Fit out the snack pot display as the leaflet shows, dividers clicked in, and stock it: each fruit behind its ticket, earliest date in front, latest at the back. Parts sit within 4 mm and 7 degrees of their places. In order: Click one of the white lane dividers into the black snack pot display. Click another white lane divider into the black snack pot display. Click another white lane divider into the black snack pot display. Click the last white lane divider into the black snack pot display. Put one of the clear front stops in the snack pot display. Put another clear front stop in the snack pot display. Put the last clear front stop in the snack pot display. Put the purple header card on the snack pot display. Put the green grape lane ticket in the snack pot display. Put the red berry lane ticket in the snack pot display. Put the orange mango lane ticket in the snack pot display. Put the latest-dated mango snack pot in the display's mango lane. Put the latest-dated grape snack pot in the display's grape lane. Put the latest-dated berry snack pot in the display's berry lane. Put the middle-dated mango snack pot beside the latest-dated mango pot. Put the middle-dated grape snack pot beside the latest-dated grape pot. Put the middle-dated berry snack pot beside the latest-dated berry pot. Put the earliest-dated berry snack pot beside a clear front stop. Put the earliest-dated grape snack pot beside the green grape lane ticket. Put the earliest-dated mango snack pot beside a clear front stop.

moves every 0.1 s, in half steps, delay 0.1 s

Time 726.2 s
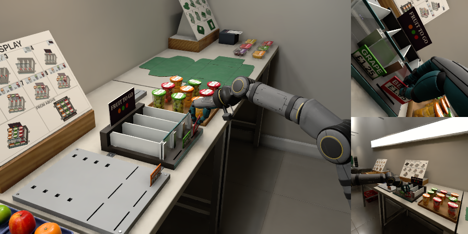C527 R522632507485595529411474538000t513533605i518545606m504546605e599601423

R500516500
R500512503
R499508501500502500500
R494506503
R492504503
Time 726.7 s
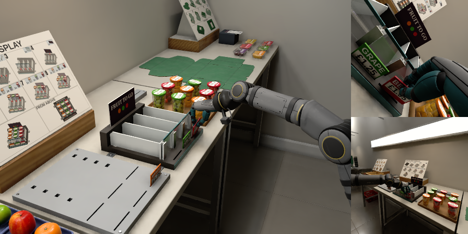C527 R522634508485594530414472543000t513533604i518545606m504546605e599600421

R492504503
R492506503
R492506500
R494508497497500500500
R499504496494500500500
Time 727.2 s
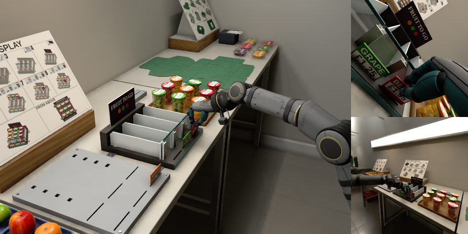C527 R520635508485594530414473543000t513533604i518545606m504547605e598601422

R501504499490500501500
R500504500487498504500
R500506506483498508500
R500506508479496510500
R501508513479496510500
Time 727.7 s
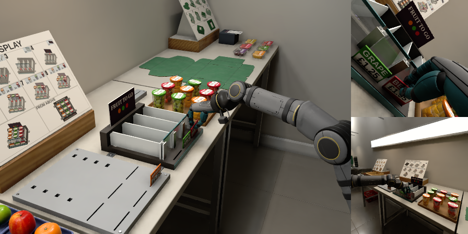C527 R520636507483596523414474545000t513533604i518545606m504547605e598602424

R503508514482496510500
R501508510487498507500
hold
hold
hold
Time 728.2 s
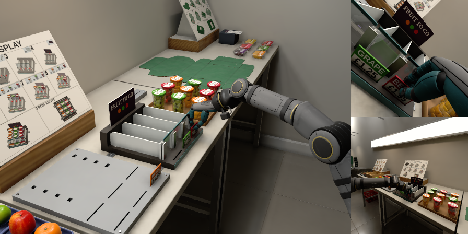C527 R520638509477597511415475546000t513533604i518545606m504546605e598605429

hold
hold
R500502503
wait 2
Rt500505499m500499500
R500502500
hold
R500502500501500501500t500503499
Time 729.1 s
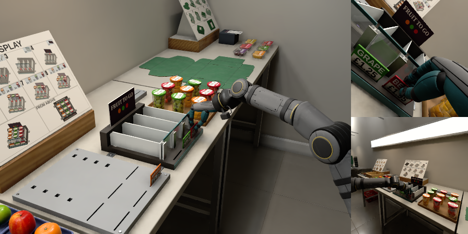C527 R520638509477597511415474546000t513533605i518545606m504547605e598605429

R503502500507500513500t500501500i500499500m500499500
R504502499513500524500t500499500i500501500m500501500
R506502497511500523500t500498500i500501500
R504502499507502513500t500498500i500502500m500502500
Rt500497500i500502500m500503500
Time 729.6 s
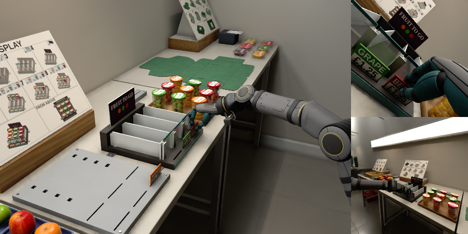C527 R521638509466593516419463544003t513531605i518546606m504548605e602602427

R500500500501500501500t500497500i500503500m500503500
Ri500504500m500501500
Ri499503500
Ri499501499
hold
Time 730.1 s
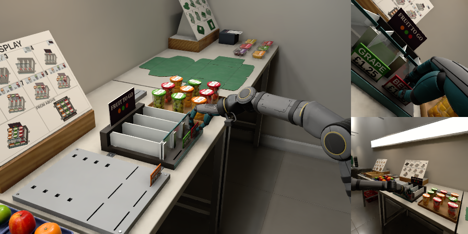C527 R521638509465592517419461544010t512528605i518551606m504550605e603602427

hold
R500488500
R503476497t500498500i500502500m500502500
R503460486t500496500i500504500m500504500
R500450469
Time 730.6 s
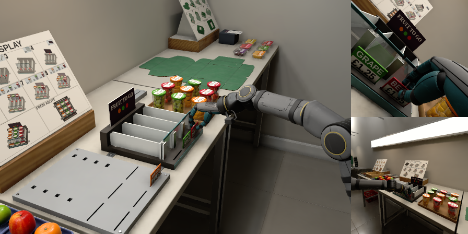C527 R521636509465592517419461544011t512527605i517551605m504551605e603601427

R483460435500498497500
R465478405
R450492384499496496500
R445496377
R444498375499496496500
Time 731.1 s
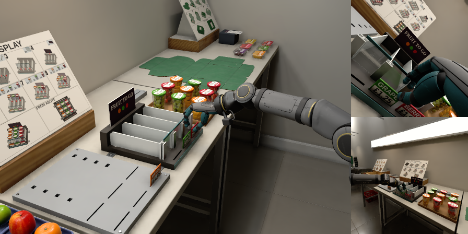C527 R515630492466593517418463543017t512525605i517554605m504554606e605596417

R444498372500496497500
R443500374500496497500
R443500374500494497500
R438502378499494496500
R433502384
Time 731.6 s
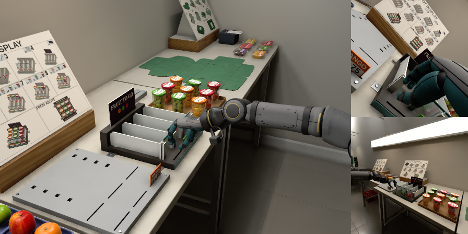C527 R503630464468593516416464541017t512525605i517554605m504554606e606592406

R434504399
R442504419499498499500
R462504450
hold
hold
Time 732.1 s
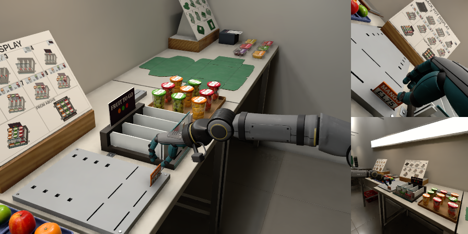C527 R491631446469594515414466539017t512525605i517554605m504554606e602593402

hold
hold
R496516504
R490534507t500504500i500498500m500497500
R490546507t500506500i500495500m500494500
R494544506t500506500
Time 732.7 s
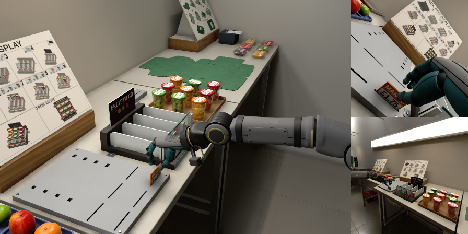C527 R490634446469594514414466539014t512526605i517553605m504553606e601593402

R499528501t500506500i500495500m500494500
Rt500506500i500495500m500494500
R500504500t500506500i500495500m500494500
Rt500500499i500494500m500499499
Rt501505498i500498499m500497498
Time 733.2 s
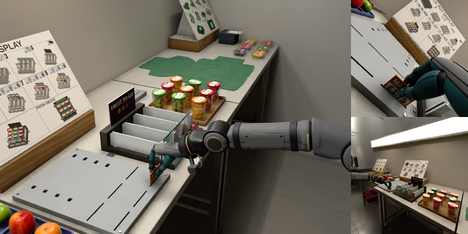C527 R490639446469594514415466539001t512533606i518546606m504546607e600594402

R500498503i500498498
R500484503m500498499
R503468503
R520454511
R542452526501500499500
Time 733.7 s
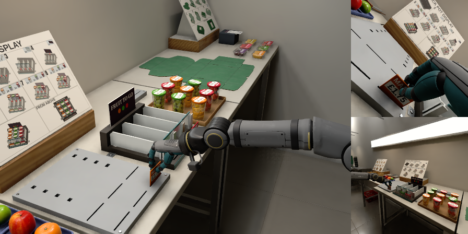C527 R490636446469594514414466539000t513533605i518546605m504545606e600594402

R562464554507502493500
R572480581513502485500
R573494602520504477500
R566498609521506476500
R541506598517506480500
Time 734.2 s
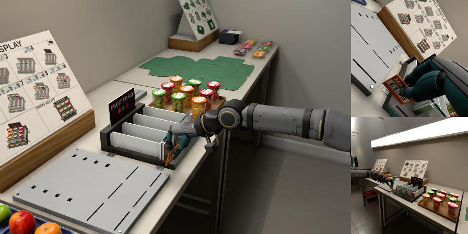C527 R504630461478595523412471538000t513533605i518546605m504545605e606592403

R515512581510504487500
R500512551
hold
R499502507
hold
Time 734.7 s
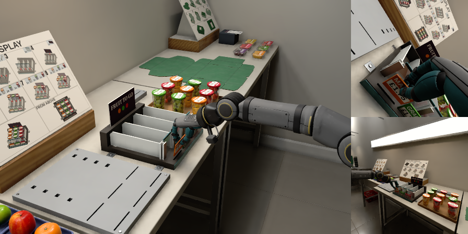C527 R507632474486595529411475538000t513533605i518546605m504545605e602594408

hold
R500504500506496497500
R501506499509494494500
R503508497510492493500
R503510497509492494500
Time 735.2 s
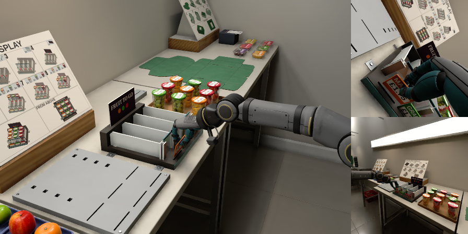C527 R507633475487594532410475535000t513533605i518546605m504545605e602594407

R501510499
R501510501503496497500
R497506503t499504499
R496506504
R493504504
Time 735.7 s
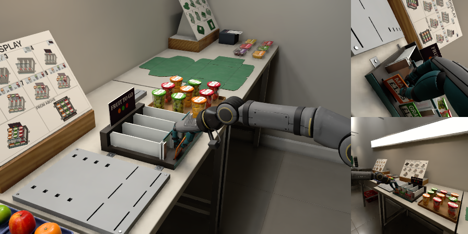C527 R507635474488593534408477531000t512533605i518546605m504545605e602594407

R492502503
R492502503
R493502501
R496504501499500501500
R497504500496500501500
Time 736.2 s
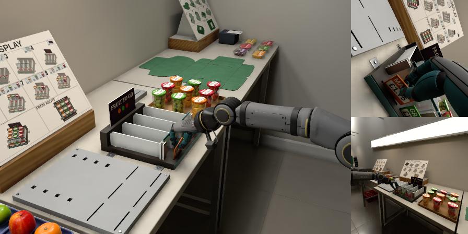C527 R506635475488593534408477531000t512533605i518546605m504545606e601595408

R497506500492498503500
R497506500486498506500
R499504504483496508500
R500504508480496511500
R503506511479494510500
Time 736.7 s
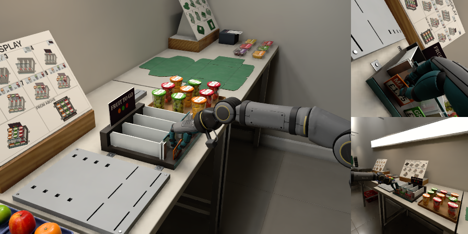C527 R505637475484595526408476532000t512533605i518546605m504545606e601595410

R504508513482496510500
R501508510487496507500
hold
R500502503
hold
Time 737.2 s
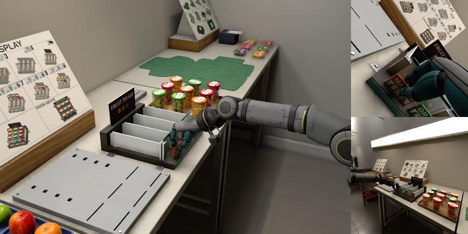C527 R505638476478596516409474532000t512533605i518546605m504545606e601596414

hold
hold
R500500500506498514500t500502499i500499500m500499500
R503502500510498527500t500499500i500499500m500499500
R506502500510500524500i500501500m500501500
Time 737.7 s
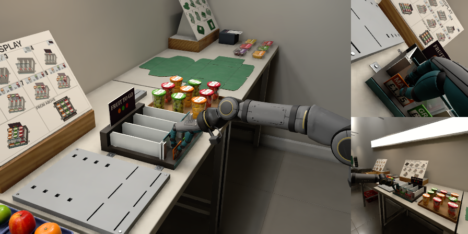C527 R505638476474595517410470531001t512533605i518547605m504546606e602596414

Rt500498500i500502500m500502500
Rt500498500i500503500m500503500
Rt500497500i500503500m500503500
Rt500497500m500503500
Ri499500500
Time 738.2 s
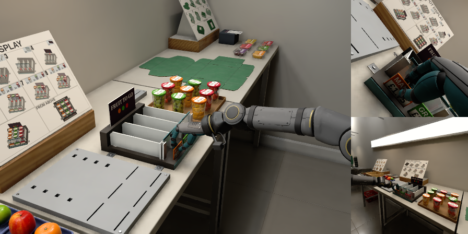C527 R506638476467592520413462530007t512530605i518550605m504549606e605594412

Ri500499500
R500498500
R500490500i501500500m500500499
R504478499t501498500i500502500m500502499
R514462494497506500500t501493500i500508500m500507500
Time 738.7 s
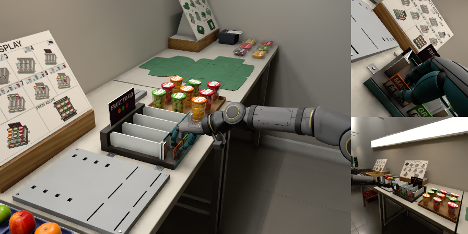C527 R506638476467592520413462530009t512528605i518550605m504550605e605594412

R526452489494514497500t500488500i500513500m500513500
R541464485484530493500t500484500i500517500m500516500
R554482480477544489500t500482500i500518500m500517500
R562498478473556487500t500483500i500517500m500516500
R565504478472560486500i500511500m500511500
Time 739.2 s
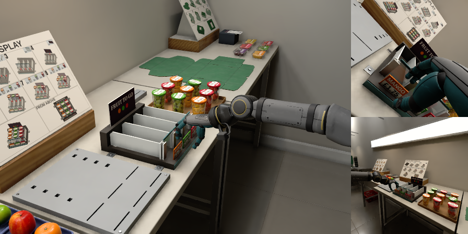C527 R513631473474595517418469549049t513509605i518571606m503570605e608592406

R567506479472562486500
R565506481473564484500
R565506481473564484500
R565508481473564484500
R568508481472562486500
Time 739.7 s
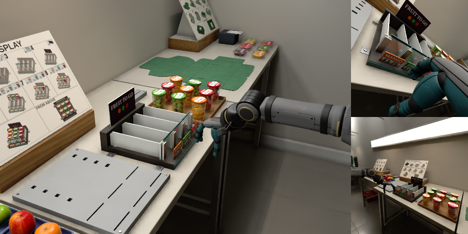C527 R528632468489599505448490585066t512500605i518579606m503578605e613590400

R567508479470562484500
R567508479470562484500
R565508478470560484500
R559508480475554486500
R548508483477544489500
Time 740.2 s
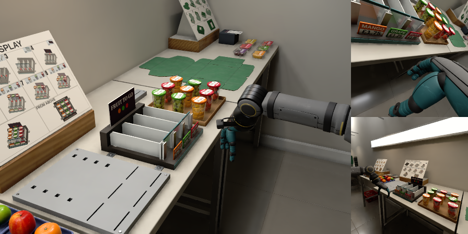C527 R543634463497599487491513599066t512500605i518579606m503578605e614590399

R530504490486528491500
hold
hold
hold
hold
